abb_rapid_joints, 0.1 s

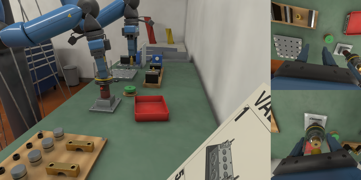R joints -17 -3 114 0 -102 0, 423 -108 151, 14 5 -99, -30 95 0, 72. L joints -14 13 101 0 -113 -167, 491 111 185, 1 0 -100, -3 -100 0, 46. Torso joints 845. Camera 672 -726 340, -19 91 -38, 98 19 -2
T_ROB_R: MoveAbsJ [-17.4,-3.5,114.0,0.1,-102.0,0.1], vmax, fine, tool0;
T_ROB_R: g_MoveTo 71.5;
T_ROB_L: MoveAbsJ [-14.2,12.8,101.3,0.0,-113.4,-167.4], vmax, fine, tool0;
T_ROB_L: g_MoveTo 45.7;
Set_torso [845.0];

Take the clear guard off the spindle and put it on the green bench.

T_ROB_R: MoveAbsJ [-17.4,-2.0,118.2,0.2,-107.7,0.1], vmax, fine, tool0;
T_ROB_R: g_MoveTo 59.0;
T_ROB_L: MoveAbsJ [-16.1,11.8,107.3,-0.3,-114.4,-167.1], vmax, fine, tool0;
